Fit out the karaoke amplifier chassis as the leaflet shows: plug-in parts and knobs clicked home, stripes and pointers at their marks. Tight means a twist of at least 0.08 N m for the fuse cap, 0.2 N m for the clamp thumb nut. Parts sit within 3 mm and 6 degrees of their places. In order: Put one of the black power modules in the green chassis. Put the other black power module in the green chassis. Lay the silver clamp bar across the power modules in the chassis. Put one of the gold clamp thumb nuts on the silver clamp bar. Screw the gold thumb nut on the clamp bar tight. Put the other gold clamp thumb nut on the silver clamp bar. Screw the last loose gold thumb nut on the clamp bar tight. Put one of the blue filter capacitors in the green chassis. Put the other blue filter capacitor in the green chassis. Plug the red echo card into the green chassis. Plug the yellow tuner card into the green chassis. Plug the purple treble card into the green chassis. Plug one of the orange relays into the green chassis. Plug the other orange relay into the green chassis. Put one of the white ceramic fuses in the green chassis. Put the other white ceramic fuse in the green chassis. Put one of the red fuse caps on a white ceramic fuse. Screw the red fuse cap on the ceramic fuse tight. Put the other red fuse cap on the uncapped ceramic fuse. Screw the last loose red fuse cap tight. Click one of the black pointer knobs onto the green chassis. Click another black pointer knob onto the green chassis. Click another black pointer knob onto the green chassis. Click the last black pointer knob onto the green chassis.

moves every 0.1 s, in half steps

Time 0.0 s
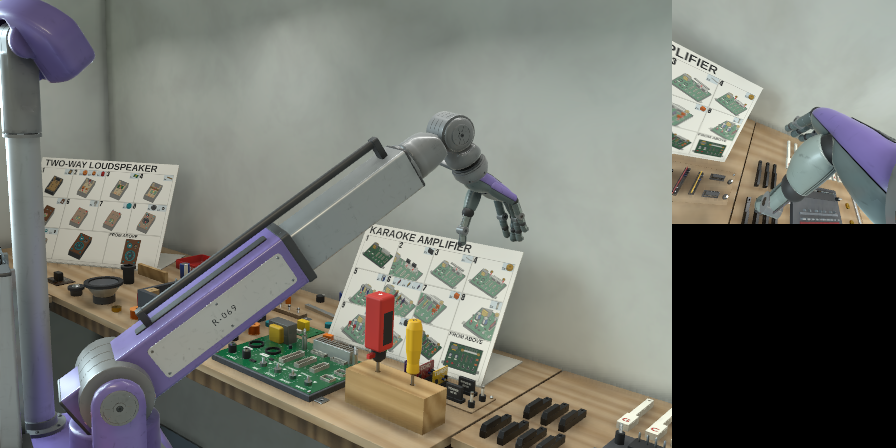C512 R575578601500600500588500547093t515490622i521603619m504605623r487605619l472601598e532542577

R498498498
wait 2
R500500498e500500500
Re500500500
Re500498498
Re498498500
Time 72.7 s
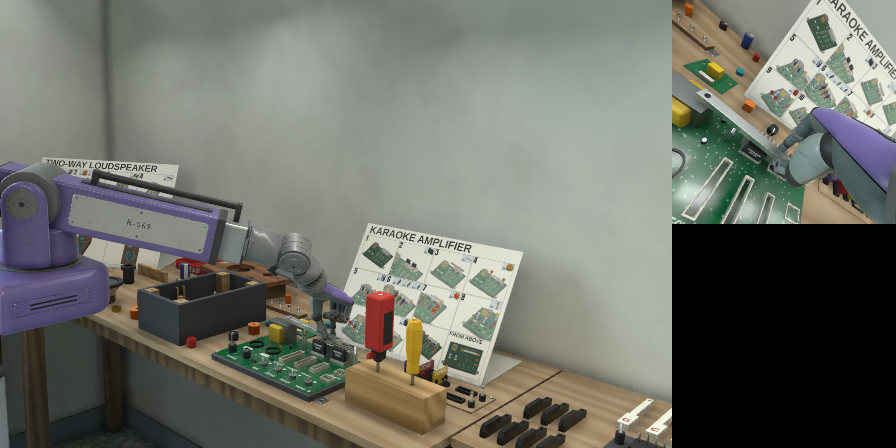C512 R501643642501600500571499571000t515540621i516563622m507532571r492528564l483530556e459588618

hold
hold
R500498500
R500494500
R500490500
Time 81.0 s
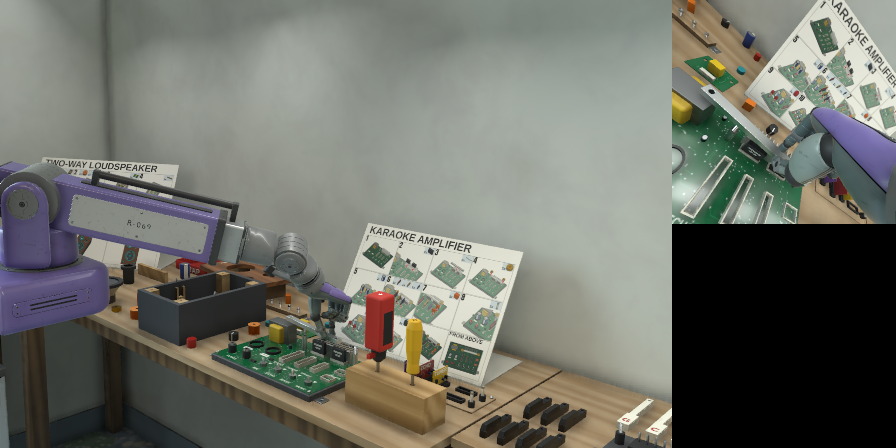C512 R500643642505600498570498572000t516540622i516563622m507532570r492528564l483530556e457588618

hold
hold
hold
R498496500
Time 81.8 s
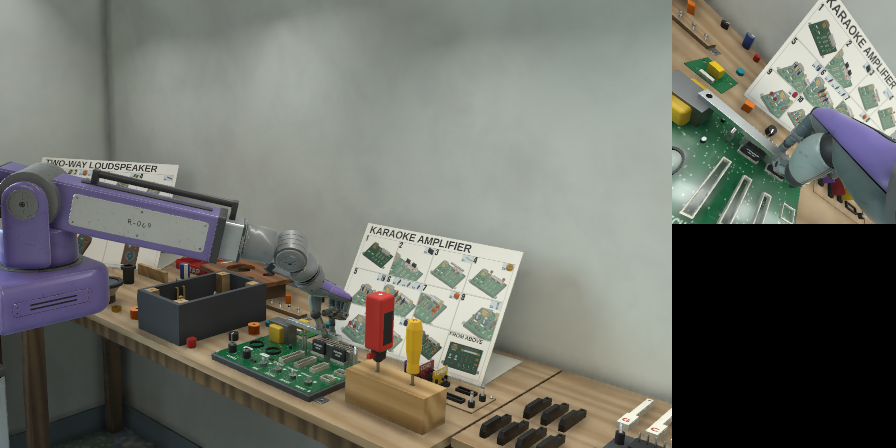C512 R500642643505600498570498572000t516540622i516563622m507532570r492528564l483530556e457587618

R500482500
hold
hold
R498498500
hold
hold
R500498498
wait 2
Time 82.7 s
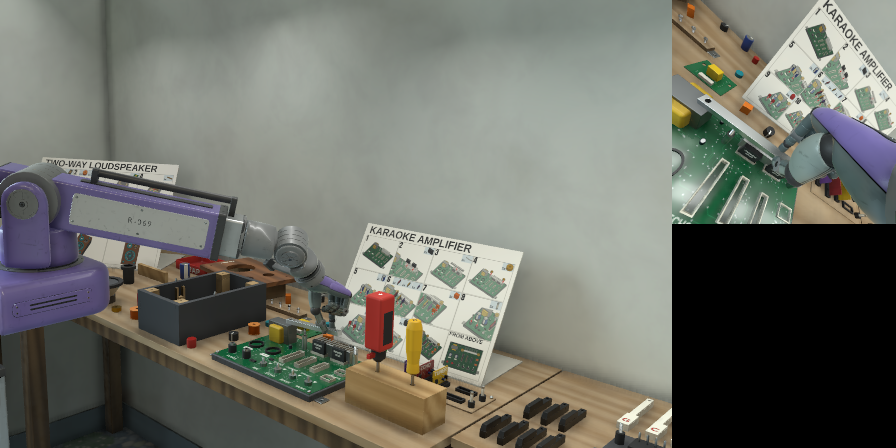C512 R500640642505600498570498572000t516540622i516563622m507532570r492528564l483530556e457585618

hold
R500502500502500502500
R502504500
R502508500
R500510500t501517492i503480494
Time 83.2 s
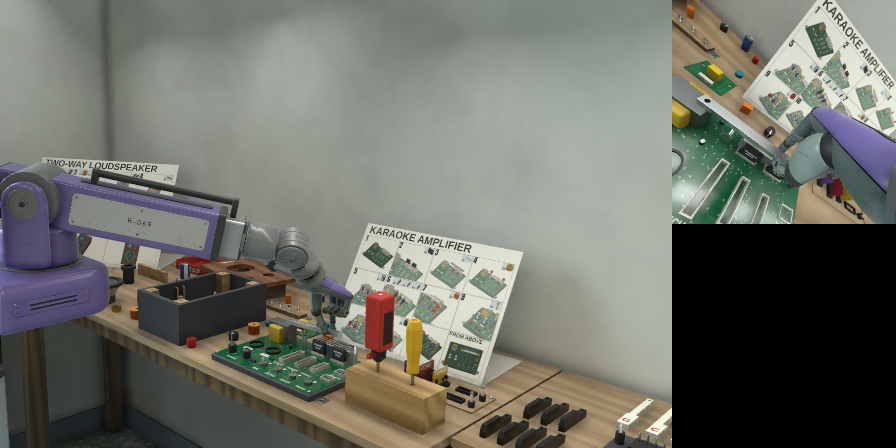C512 R501640643504600499570498572000t516539622i516563622m507532570r492528564l483530556e457586618

R498510500
R498508500
R500508500
R500506500
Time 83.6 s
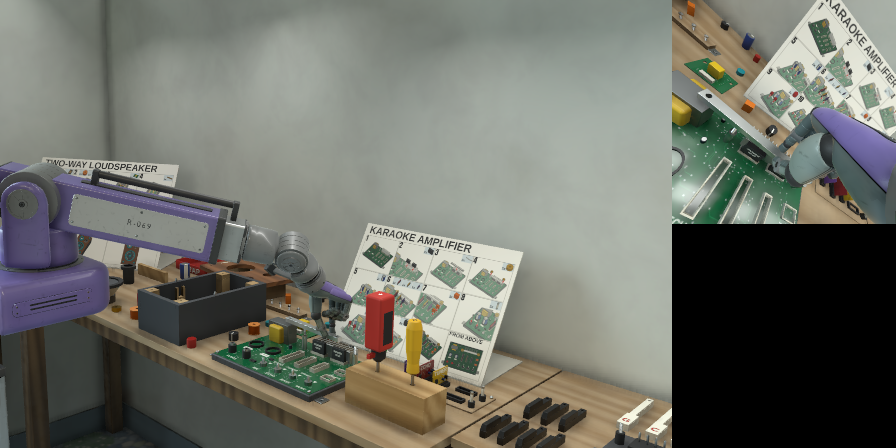C512 R501643643504600499570498572000t516539622i516562622m507532570r492528564l483530556e457587618

hold
hold
R500500498
hold
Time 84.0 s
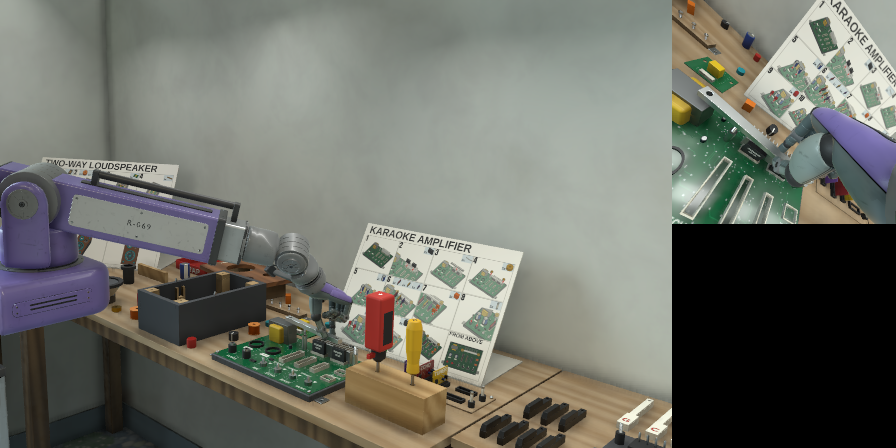C512 R501643643504600499570498572000t516539622i516562622m507532570r492528564l483530556e457588618

hold
hold
R500496500
R500494500
R498492500
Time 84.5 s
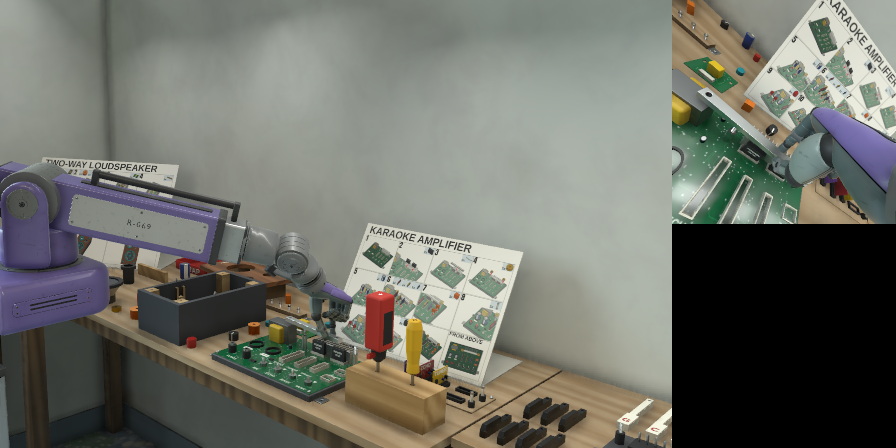C512 R501643643504600499570498572000t516539622i516562622m507532570r492528564l483530556e458587618

R498488500
R498484500
R500484500
R500488500
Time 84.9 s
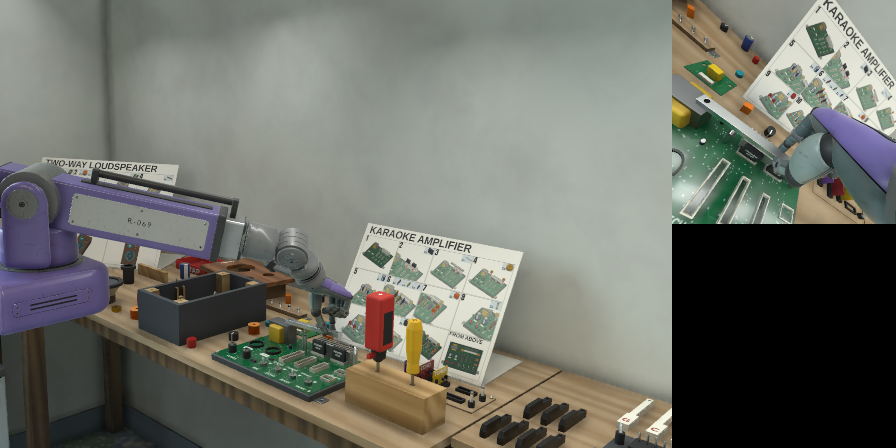C512 R501641643504600499570498572000t516539622i516562622m507532570r492528564l483530556e457585618

hold
hold
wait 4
R500502500500506500500
R498504502502510498500
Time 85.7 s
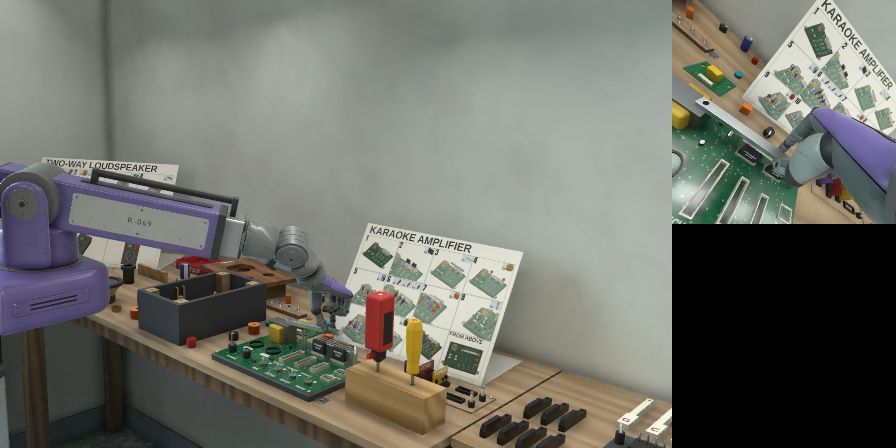C512 R501640643504600499571498571000t515539622i516562622m507532570r492528564l483530556e457585618

R498508502
R498510502
R500510500
R500508500
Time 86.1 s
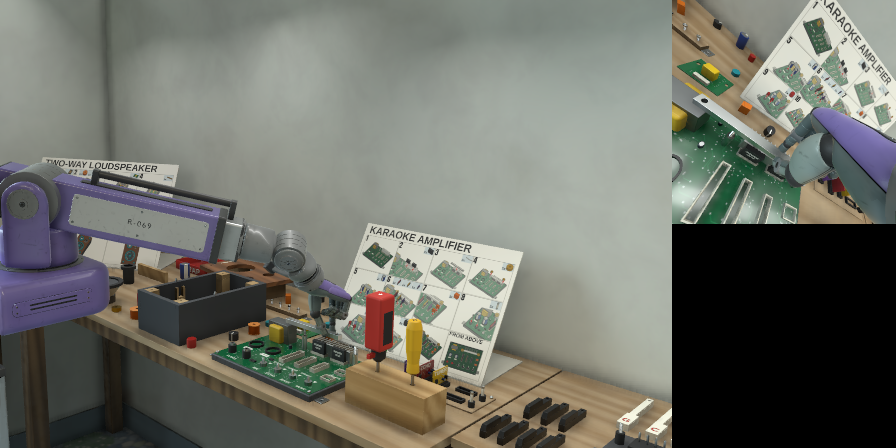C512 R501642643505600500573496568000t515539622i516562622m507532570r492528564l483530556e456587619

R500508500
R500506500
hold
R500500500
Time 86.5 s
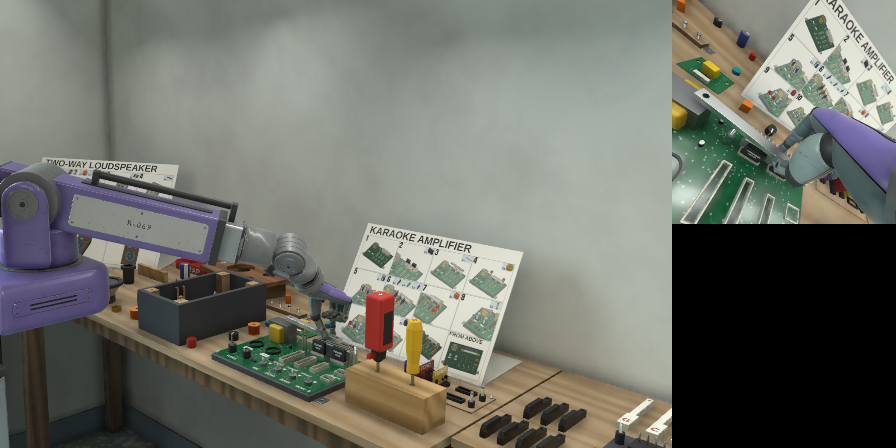C512 R501643643505600500573496568000t515539622i516562622m507532570r492528564l483530556e456588619

hold
hold
R498498500
R498494500
R500490500
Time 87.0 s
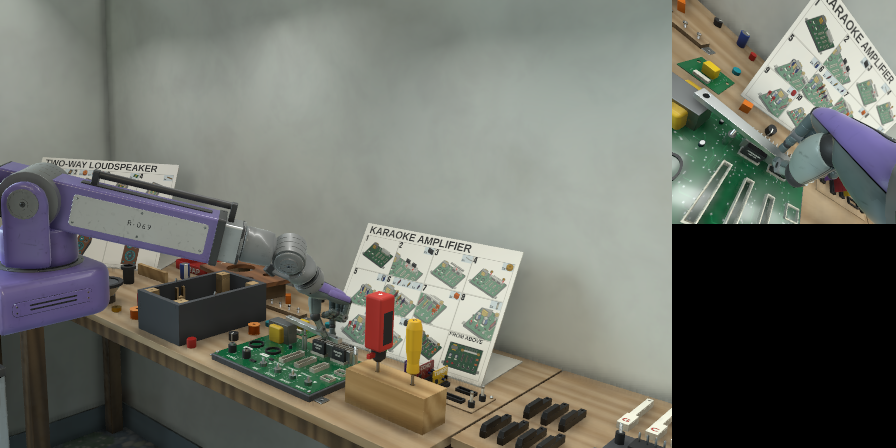C512 R501643643505600500573496568000t515539622i516562622m507532570r492528564l483530556e456588619

R500488500
R500484500
R498482500
hold
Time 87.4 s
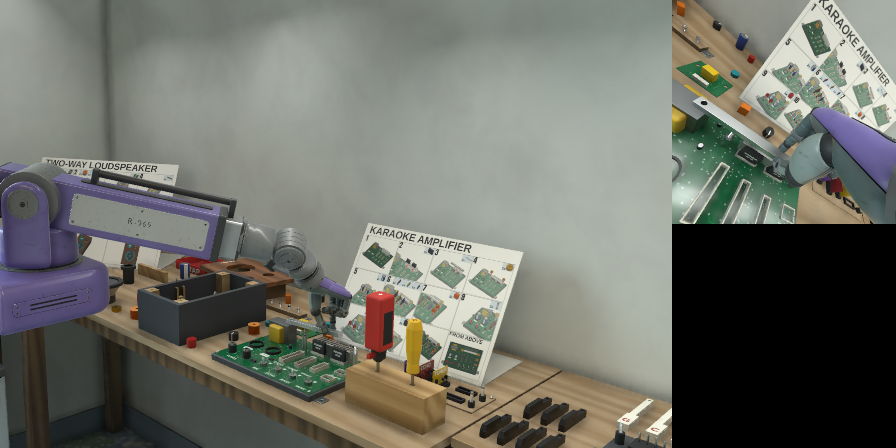C512 R501640643505600500573496568000t515539622i516562622m507532570r492528564l483530556e456586619

R500494498
hold
hold
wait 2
Rt503517493i503481495
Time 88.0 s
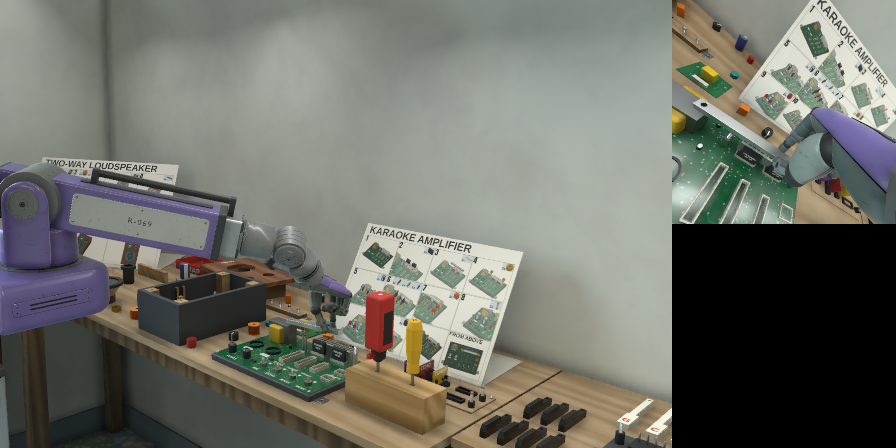C512 R501639643505600500573496568000t515539622i516562622m507532570r492528564l483530556e456585619

hold
hold
hold
Rt503519491i503484495
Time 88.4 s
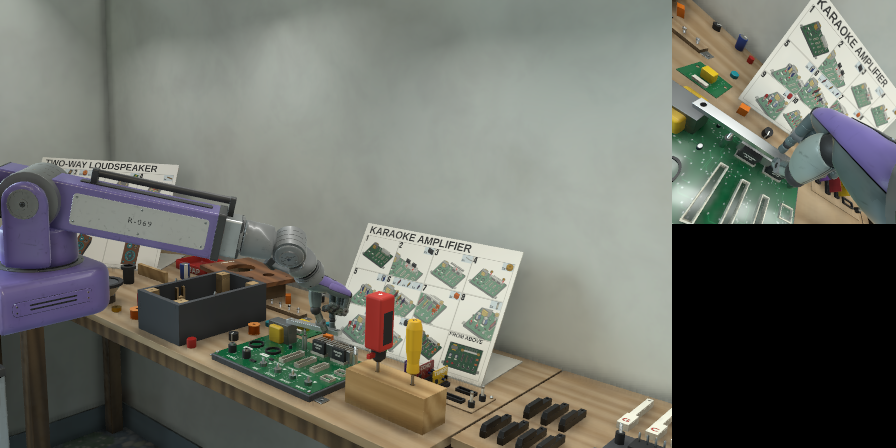C512 R501639643505600500573496568000t515538622i516561622m507532570r492528564l483530556e456585619

R500500500500500502500
R502502498500496504500
R506506494500494504500
R512508490500492504500
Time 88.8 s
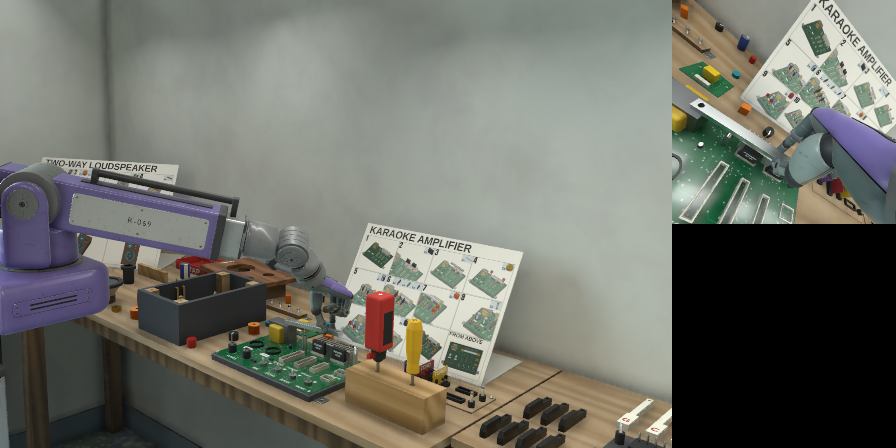C512 R501640643503600500571498570000t516538622i517561622m507532570r492528564l483530556e458585618

R516508487500492506500
R521504483
R521502481502498504500
R521500479
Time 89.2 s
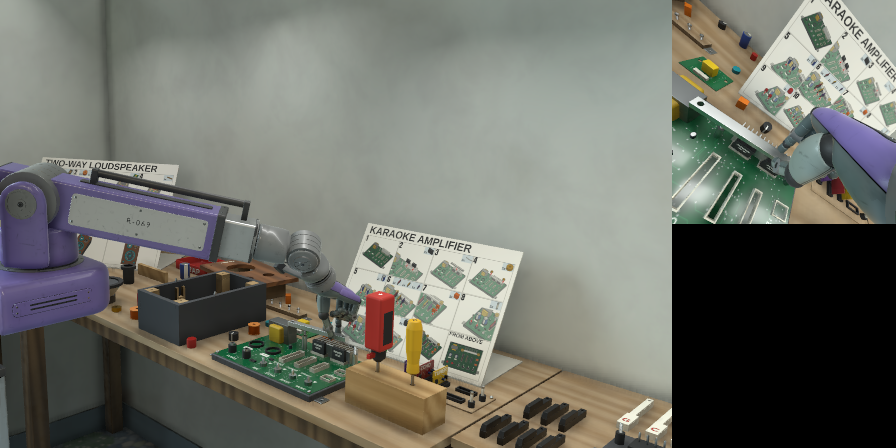C512 R504641640500600500569500572000t516538622i517561622m507532570r492528564l483530556e464586615

R521500479500500500500
R519498483
R514498487
R510498490t503520491
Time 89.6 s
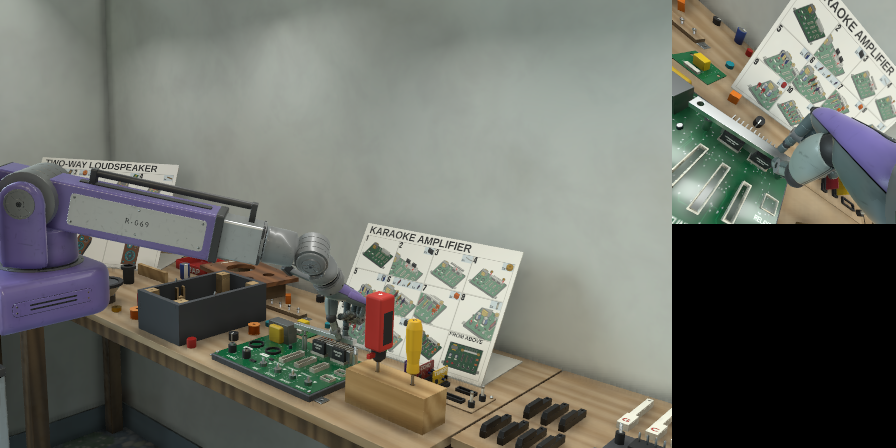C512 R509642636500600500569500573000t516538622i517561622m507532570r492528564l483530556e468586612

R504500494
R502500496
hold
R500498500
